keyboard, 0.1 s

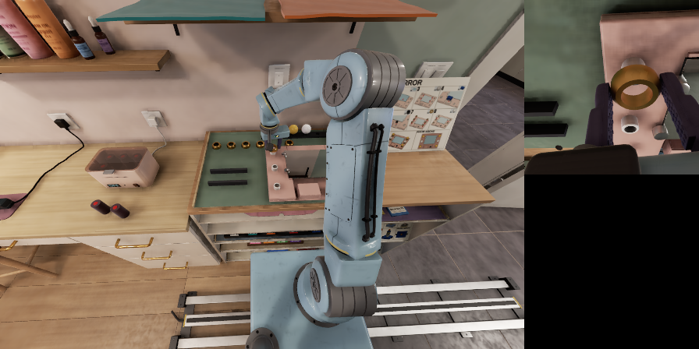R 25 500 539, -1 100 0, 98 1 22, 40. Base. Camera 576, 0 79 62, 100 0 0

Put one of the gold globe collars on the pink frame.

> d1 f2 w1 x9
